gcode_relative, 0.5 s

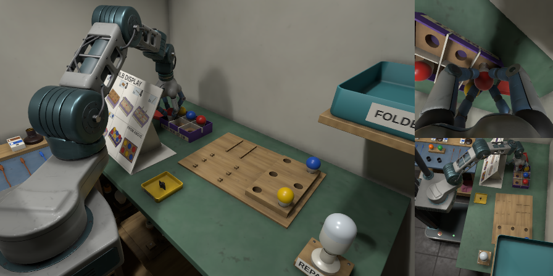R 652 377 77, 17 11 -98, 22 96 15, 37, tips 0 -27 157, 27 0 157, 0 29 157, -29 0 157. Base. Camera 40 -422 533, 63 59 -51, 70 -72 3

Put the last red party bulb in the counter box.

G91 G1 X-7.7 Y-4.8 Z-6.1 A4.2 B-6.6 C-0.2 S22.0
M100 (thumb) 0.0 -1.9 1.0
M100 (index) 1.5 0.0 1.0
M100 (middle) 0.0 1.0 0.5
M100 (ring) -1.5 0.0 1.0
